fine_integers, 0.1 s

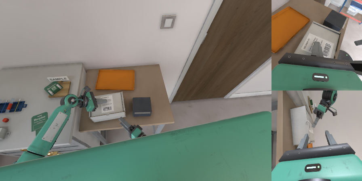R 370 13 141, 81 58 0, 0 0 100, 60. L 532 102 116, 20 -76 -62, -97 -25 0, 0. Base. Head -11 57. Camera 121 -13 837, 53 -11 -84, -20 -98 0
36988,1315,14070,8522,16501,16530,6027,53203,10170,11602,19199,-14908,9297,0,0,0,0,-2007,10013

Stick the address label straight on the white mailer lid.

34960,-173,14535,8512,16474,16543,6027,52866,10138,10547,19188,-14900,9305,10,7,4,2,-1996,10008
